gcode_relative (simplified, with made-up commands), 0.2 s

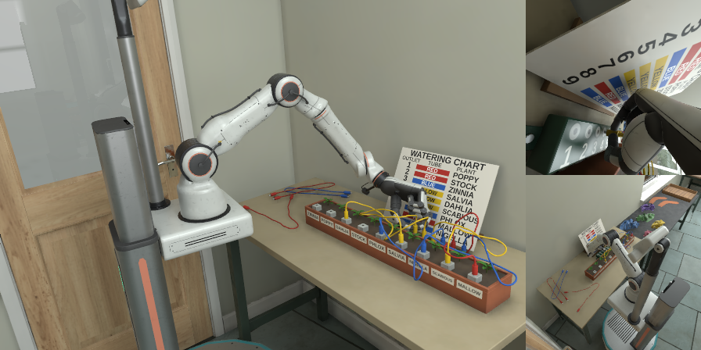R 699 -269 852, -30 -67 -68, 92 -40 0, 0, tips 22 51 155, 26 78 157, 9 64 89, -15 61 80, -32 60 72. Base. Camera -261 -1296 1558, 36 87 -33, 90 -41 -10

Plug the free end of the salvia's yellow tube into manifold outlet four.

G91 G1 X-0.6 Y1.0 Z-3.7
M100 (thumb) 0.7 2.9 -2.0
M100 (index) 1.0 -3.0 -2.1
